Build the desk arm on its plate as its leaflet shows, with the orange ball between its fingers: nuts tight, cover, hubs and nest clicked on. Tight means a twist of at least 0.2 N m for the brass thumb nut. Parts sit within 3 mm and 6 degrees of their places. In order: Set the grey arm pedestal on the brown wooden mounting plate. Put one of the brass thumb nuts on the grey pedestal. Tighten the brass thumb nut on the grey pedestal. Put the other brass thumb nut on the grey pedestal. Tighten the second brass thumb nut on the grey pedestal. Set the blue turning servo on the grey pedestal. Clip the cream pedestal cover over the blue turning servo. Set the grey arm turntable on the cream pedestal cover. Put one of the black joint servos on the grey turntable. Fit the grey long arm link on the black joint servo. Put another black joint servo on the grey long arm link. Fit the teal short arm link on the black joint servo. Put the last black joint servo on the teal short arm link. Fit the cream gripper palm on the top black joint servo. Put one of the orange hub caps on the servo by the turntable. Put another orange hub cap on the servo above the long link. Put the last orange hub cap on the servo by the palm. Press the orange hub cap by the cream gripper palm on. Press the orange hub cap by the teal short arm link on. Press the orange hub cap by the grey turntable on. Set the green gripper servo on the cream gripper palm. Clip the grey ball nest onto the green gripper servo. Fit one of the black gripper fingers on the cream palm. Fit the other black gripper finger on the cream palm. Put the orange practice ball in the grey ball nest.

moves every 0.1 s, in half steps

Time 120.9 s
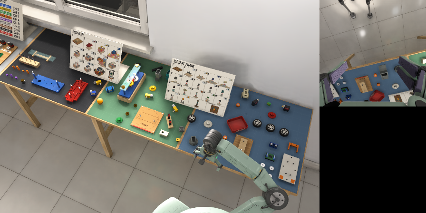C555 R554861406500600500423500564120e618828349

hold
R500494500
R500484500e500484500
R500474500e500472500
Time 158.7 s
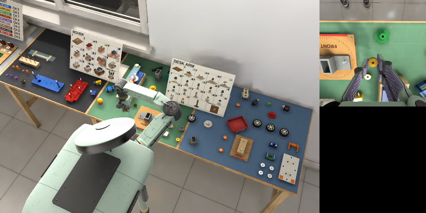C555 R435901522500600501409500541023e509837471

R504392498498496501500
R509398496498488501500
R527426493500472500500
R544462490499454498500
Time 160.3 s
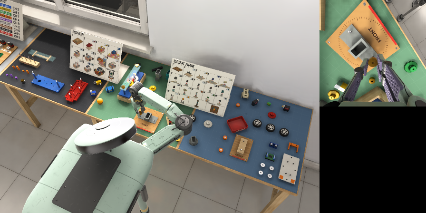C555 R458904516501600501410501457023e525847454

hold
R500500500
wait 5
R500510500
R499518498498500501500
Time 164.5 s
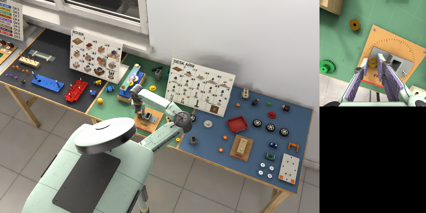C555 R457911515500600500599500487023e523840454

R503502501500604500500
R503502501501604502500
R503502501501602502500
R502502499500604500500e499490498
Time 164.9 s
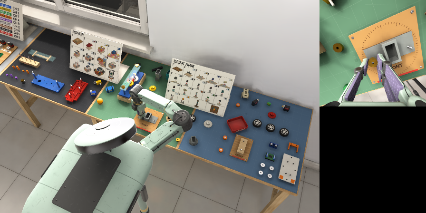C555 R457911516500600501562500422023e523837454

R502502499500604500500
R502502499498604501500
R502502499498604501500
R502502499500598500500
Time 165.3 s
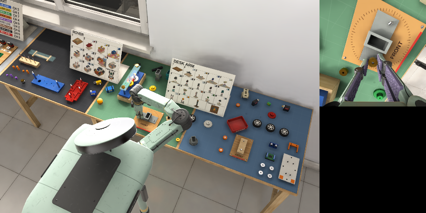C555 R457911516500600500489500401023e522833454

R502502499500560500500
R502502499500522500500
hold
hold
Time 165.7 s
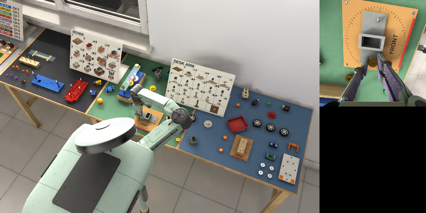C555 R458911516500600501471501404023e521831454

R502502499500500500510
R502502499500500500505
hold
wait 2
R498498501
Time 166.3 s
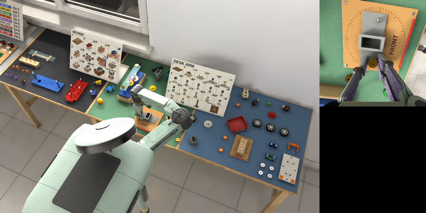C555 R458911515500600501471501404028e522832454

R497498499500492500500
R497498499500456500500
R500500500500416500500
R501502502500398500500
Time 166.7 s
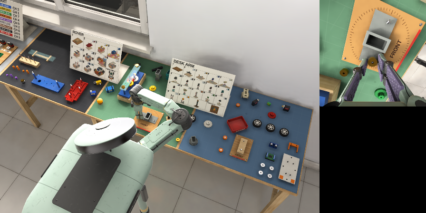C555 R457911515500600501504501400028e522833454

R500500500500396500500
R500500500500394500500e505526502
R500500500500396500500
R500500500502396499500
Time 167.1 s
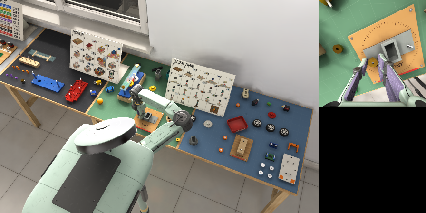C555 R457911515500600500574500433028e523838454

R500500500502396499500
R500500500500394500500
R500500500499394498500
R500500500501396497500
